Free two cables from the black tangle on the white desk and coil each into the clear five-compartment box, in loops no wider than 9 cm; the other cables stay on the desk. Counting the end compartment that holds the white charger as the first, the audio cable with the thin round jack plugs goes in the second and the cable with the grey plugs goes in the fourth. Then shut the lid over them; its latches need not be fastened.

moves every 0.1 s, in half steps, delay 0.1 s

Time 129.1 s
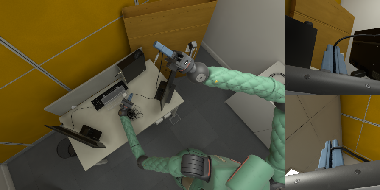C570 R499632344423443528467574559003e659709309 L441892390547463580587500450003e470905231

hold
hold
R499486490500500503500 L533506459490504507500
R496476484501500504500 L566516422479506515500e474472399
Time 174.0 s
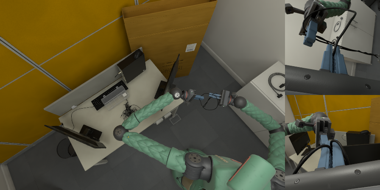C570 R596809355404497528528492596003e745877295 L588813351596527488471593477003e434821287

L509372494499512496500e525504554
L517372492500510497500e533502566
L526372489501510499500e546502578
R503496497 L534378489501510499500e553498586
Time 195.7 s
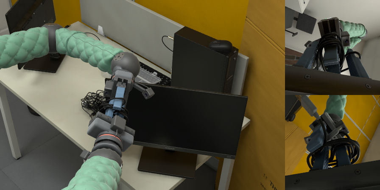C540 R484694472509496600416445506017e463622316 L483695458491503400517402495060e411727607

L498498497500500500492
L498498497500500500490
hold
L497496499501500497507
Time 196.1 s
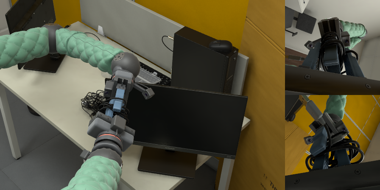C540 R484694472509496600416446506017e463622316 L483695458491503401518402495047e411727607

hold
hold
L498498497
L498498497500500500500
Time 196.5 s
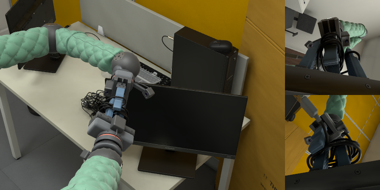C540 R484694472509496600416446506017e463622316 L483695459491503401517402495054e411727607

hold
hold
hold
hold
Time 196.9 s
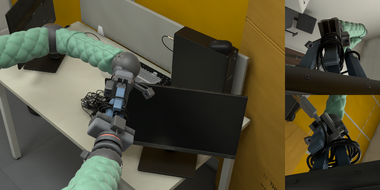C540 R484694472509496600416445506017e463622316 L483695458490503401517402495054e411727607

R498498497501500504496 L497496495500500500496
R497498495500500512500
R498498494502500518500e511540481
R497498492502500518500e513558465
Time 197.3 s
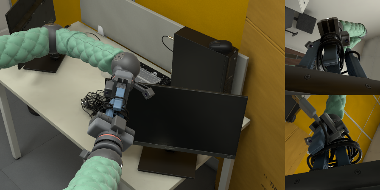C540 R484694472509497600419441505013e463624314 L483695458490503401517402495051e412728606

R496498491499500503500e509542477
R496496491500502488500
R496496493501500497500
R494498494500500512500
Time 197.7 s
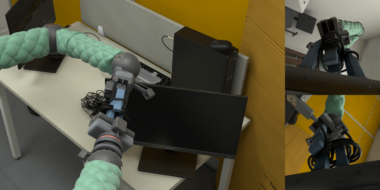C540 R484694471510496599420441506013e464629310 L483695458490503401517402495050e412728606

R496498493499500503500
R497498492500500488500
R496498491501500497500
R496496491502500513500e504512495
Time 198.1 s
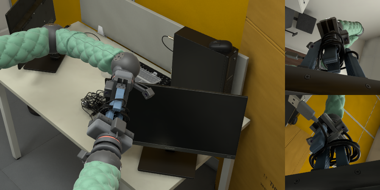C540 R484694470510497599420440506013e463630309 L483695458491503400517402495050e412728606

R497496492502500506500e504506502
R496496493500500493500
R495498496499500491500
hold
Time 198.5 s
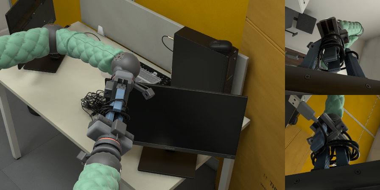C540 R484694469510497599421438506013e463629308 L483695458491503401517402495050e412728606

hold
hold
R498496497502500511500 L497496499501500502508
R498496497503498522497
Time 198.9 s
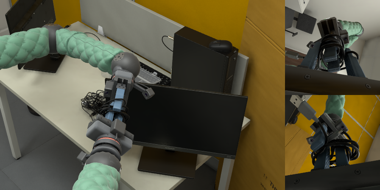C540 R483694469510497599420440506013e463629308 L483695458491503401517402495050e412728606

R498498497503498529500 L497498499502498499500
R499498498504498531496e511522498
R497496499503500527500 L498496497500500500500
R496496501503500519500
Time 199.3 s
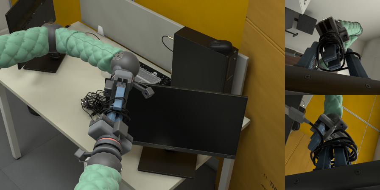C540 R484694469509497600436423503008e463632306 L483695458491504400517402494058e411727607

R496496498502500511500 L496498498
hold
hold
hold
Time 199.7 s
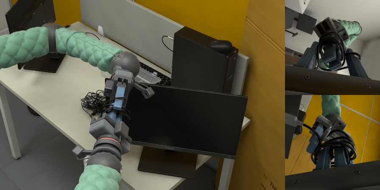C540 R484694469510496599441419503008e463633306 L483695458491504400518402495058e411727607

R497498499499500484506
R497500499497500471500e507492517 L498498497499502498505
R496500501496500464500
R496498501496502464504
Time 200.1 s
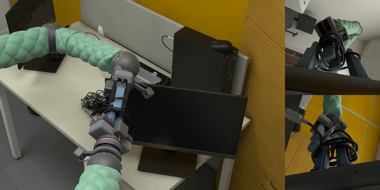C540 R484695470509496600431428504014e463631308 L483695458490503401517402495058e411728606

R496496498497502471500 L497496495
R498496497500500481500 L496496491
R498498497499500491500 L494496487
R498498497 L494498487
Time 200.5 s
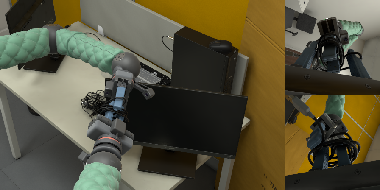C540 R484694470509496600419442505018e463630308 L483695458490503401517402495063e412728606

R496496498 L495498489
L497498488
L498498489
L496498491
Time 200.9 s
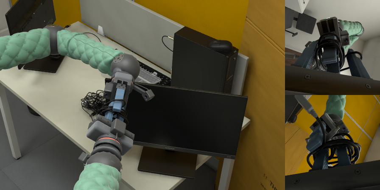C540 R484694470509497600418442506018e463629309 L483695456490503401517402495063e413728605

hold
hold
L495498496500500500495
hold
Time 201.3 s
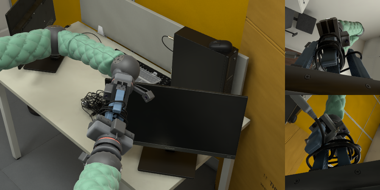C540 R484695470509497600418442506018e463629309 L483695455490503401517402495063e414729605

hold
L498496497
hold
hold
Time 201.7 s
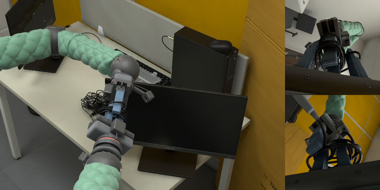C540 R484694470509497600418442506018e463629308 L483695455490503401517402495058e414729605

hold
R496498498503500505493e508508509 L496498498501500502500
R496498498503500512500e508512504
R498496497502498518492
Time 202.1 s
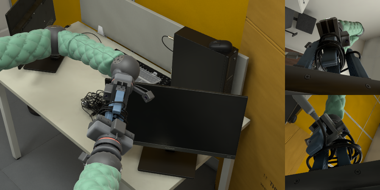C540 R484695470509496599420440505017e463630309 L483695455490504401518402495059e414728605

R497496495502498518500 L498496497502498499500
R496498491500500500500
R495498489500502486500 L498496497500500500500
R496496491501500497500e503504501
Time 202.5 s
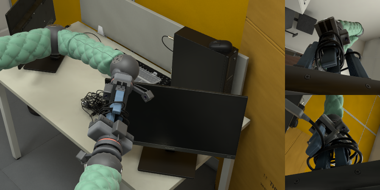C540 R484695469509496600423436505010e463631307 L483695455491504400518402494058e414728605

R497498492501498516503e503508498
R496498491501500504500
R496498491500502486500
R495496492499500496497
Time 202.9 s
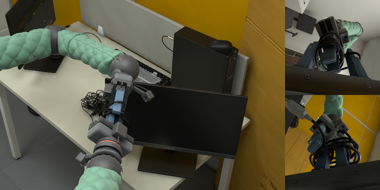C540 R484695468509496600425434504013e462631306 L483695455491504400518402495059e414728605

R495496492500498514500e505530482 L496498498
R495498492501500509500e507542478
R496498491501500494500e507536486
R497496495501500490500e507520496
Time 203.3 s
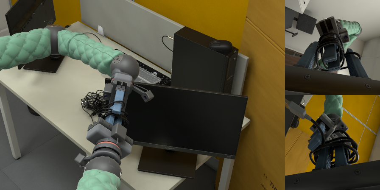C540 R483695466509496600426433504010e462636301 L483695455491504400518402495058e414728605

hold
R497498499500500500503
R497498499500500500500
R496498498
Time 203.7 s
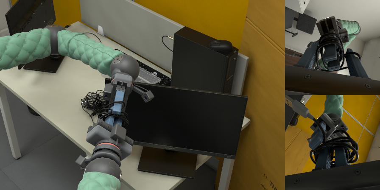C540 R483695466509496600424436504010e462637301 L483695455491504400518402495058e414728605

R495498496500500500497
hold
hold
hold
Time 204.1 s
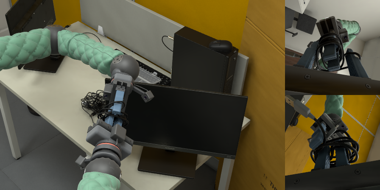C540 R483695466509496600424436504010e462637301 L483695455491504400518402495058e414728605

R497496499
hold
R497496499
R497496499500500500503 L497496499
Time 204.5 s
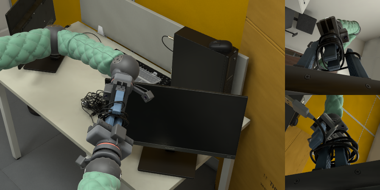C540 R483695466509496600424436504010e462636301 L483695455491504400518402495058e414728605

R497496499500500500503
R496498498500500500503
R496498498
R496498498502500499497
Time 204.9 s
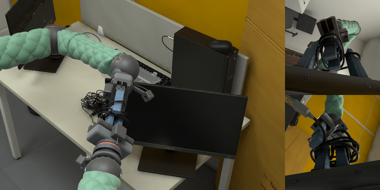C540 R483695466509496600424435504013e462636301 L483695455491504400518402495058e413728605

hold
R496496498500500500500
R496496498500500500509
hold
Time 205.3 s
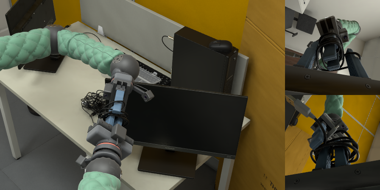C540 R483694466509496600424436504010e462637301 L483695455491504400518402495058e413728605

hold
hold
hold
R498496497500500507500 L498498497
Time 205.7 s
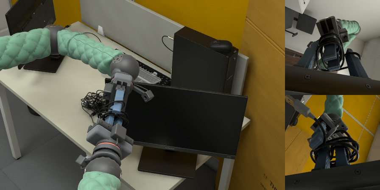C540 R483695466509496600424436504012e462637301 L483695455491504400518402495058e413728605

R497494495499502513506 L497498495
R494492494500502514500
R488492496502500513503
R488498496501500497500e506504506 L498498497
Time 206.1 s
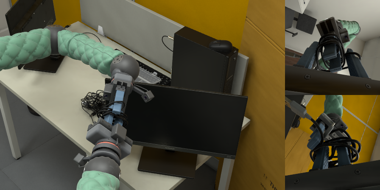C540 R483694466510497599429430505017e461637300 L483695455491504400518402495059e414728605

R491502497499500477497e507498510
R496506498498500468500e508498516
R501506497497502471490
R507502496498502482500
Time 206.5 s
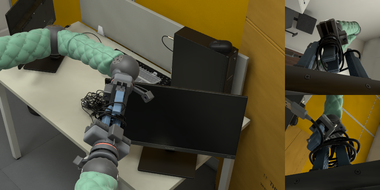C540 R482695465509496599420441505010e462635301 L483695455491504400518402495059e414728605

R508498495
R508494495500500512500
R504490495502498525500
R498490497504498531500e504512499
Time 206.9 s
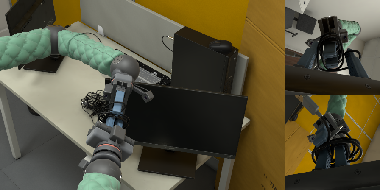C540 R484695465510497599419442506010e461636301 L483695455491504400518402495058e414728605

R492490498504500531508
R486492500503500519500
R484494498501500504506
R486498497500500488500
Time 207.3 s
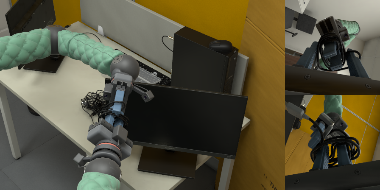C540 R483694465510496599431427504020e461637300 L483695455491504400518402495059e414728605

R488502496498500475497
R493506497498500468500e509496513
R501506497497502471490
R505500497498502487500
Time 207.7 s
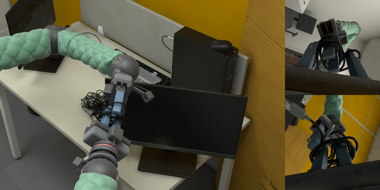C540 R482695465509496600420441505011e461635301 L483695455491504400518402495059e414728605

R507496496501500504497
R501492494503498515500
R495492496501500516504
hold
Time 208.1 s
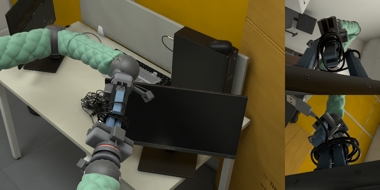C540 R483695464509496599421439505006e461636300 L483695455491504400518402495059e414728605

hold
hold
hold
hold
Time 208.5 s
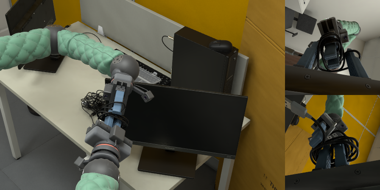C540 R483695464510497599423436506010e461636300 L483695455491504400518402495059e414728605

hold
hold
hold
R497498495
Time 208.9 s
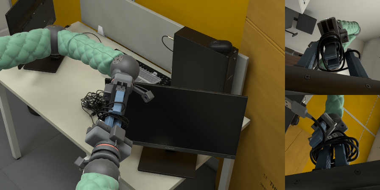C540 R483695464510497599423436506010e461636300 L483695455491504400518402495059e414728605

hold
hold
R496498498
hold
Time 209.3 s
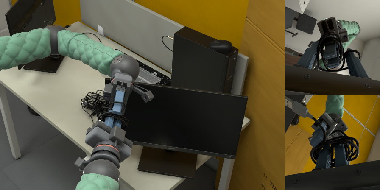C540 R483695464510497599423436506010e461636299 L483695455491504400518402495059e414728605

R496498498500498500505 L498496497500500500505
R496496501501498497500
R498496504501500494508 L497496499
R497496507502500492500e512500518 L497496499499500498500
